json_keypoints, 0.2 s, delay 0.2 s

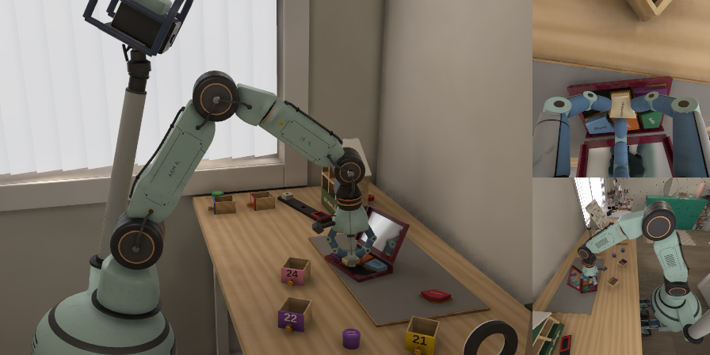R 493 -39 793, 10 6 -99, 34 94 10, 28, tips 0 -24 132, 20 11 132, -18 9 132. Base. Camera -23 -1342 1467, 21 93 -31, 97 -23 -1
{"arm": {"points": [480.9, -47.1, 911.7, 485.1, -62.1, 790.3, 501.4, -16.8, 794.9], "thumb": [0.0, -23.6, 132.4], "index": [20.0, 11.3, 132.3], "middle": [-17.6, 9.5, 132.1]}, "base": [0.0, 0.0, 0.000]}

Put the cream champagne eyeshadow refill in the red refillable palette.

{"arm": {"points": [478.6, -46.7, 907.8, 486.3, -55.2, 787.1, 497.7, -23.5, 790.4], "thumb": [0.0, -19.5, 130.3], "index": [15.1, 7.3, 129.4], "middle": [-14.4, 7.6, 131.1]}, "base": [0.2, 0.1, 0.000]}
